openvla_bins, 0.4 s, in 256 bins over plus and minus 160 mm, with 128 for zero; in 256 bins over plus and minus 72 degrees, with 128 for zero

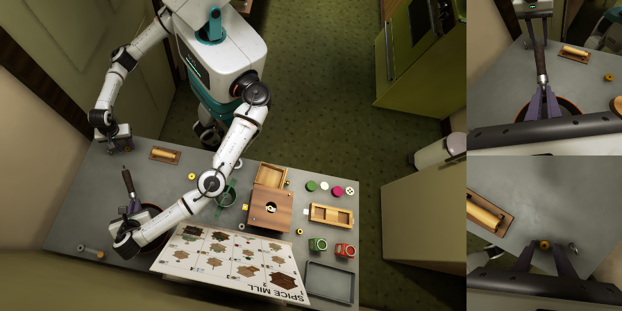R -484 -36 1088, -5 37 93, -98 17 -12, 47. L -381 184 934, -28 -31 91, 93 -33 18, 11. Base. Camera 1866, 5 -37 -93

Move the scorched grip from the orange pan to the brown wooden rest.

148 134 70 114 112 121 105 128 128 128 128 128 128 0 128 128 128
